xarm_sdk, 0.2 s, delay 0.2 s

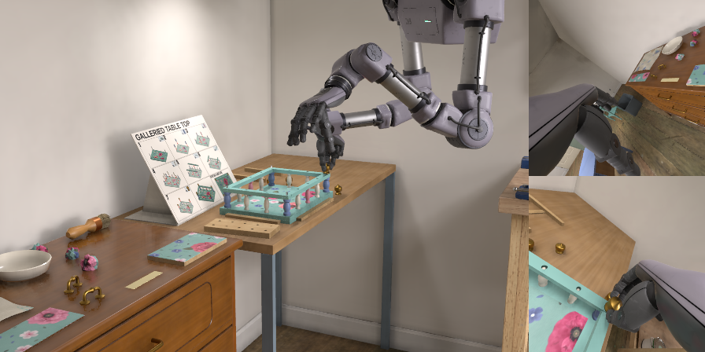R 222 -367 109, 1 0 -100, -66 -75 -1, 18, tips 15 29 124, 22 63 125, 5 62 125, -12 43 56, -28 40 51. L 465 288 315, 12 34 -93, -88 -40 -26, 96, tips 15 12 123, 26 -105 124, 5 -106 125, -16 -106 122, -40 -102 103. Base. Camera 910 1766 604, -21 -95 -23, -98 22 -1
right.set_servo_cartesian([221.8, -367.4, 109.3, -179.7, -0.4, -41.6])
right.set_gripper_position(161)
right.move_thumb(14.9, 29.4, 124.0)
right.move_index(21.9, 63.0, 125.5)
right.move_middle(5.0, 62.3, 124.9)
right.move_ring(-11.7, 42.6, 55.9)
right.move_little(-27.7, 40.0, 50.9)
left.set_servo_cartesian([465.3, 288.0, 315.4, -164.6, 14.3, -61.5])
left.set_gripper_position(850)
left.move_thumb(15.0, 12.0, 123.1)
left.move_index(25.9, -105.4, 124.4)
left.move_middle(5.0, -106.2, 125.3)
left.move_ring(-16.1, -106.3, 121.7)
left.move_little(-39.7, -102.0, 103.2)
base.move(0.0, 0.0, 0.0)

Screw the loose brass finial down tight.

right.set_servo_cartesian([222.8, -367.6, 110.3, -179.9, 0.0, -41.5])
right.set_gripper_position(152)
right.move_thumb(14.9, 28.4, 124.0)
right.move_index(21.9, 64.1, 125.5)
right.move_middle(5.0, 63.4, 124.9)
right.move_ring(-11.6, 42.5, 56.1)
right.move_little(-27.5, 40.0, 51.1)
left.set_servo_cartesian([465.5, 287.9, 315.6, -164.6, 14.3, -61.5])
base.move(0.1, -0.2, 0.0)
